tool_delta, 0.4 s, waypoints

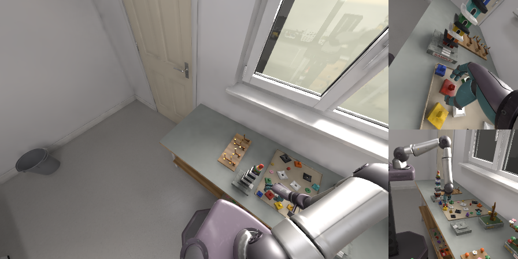R 480 896 162, 0 100 0, -55 -1 84, 49, tips 15 15 124, 24 78 125, 6 78 125, -10 40 66, -21 39 60. Base. Camera 933, 0 80 60, 100 0 0

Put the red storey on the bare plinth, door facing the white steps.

R500499517500500500488t500503500i500496500m500491500r500500500l499501499
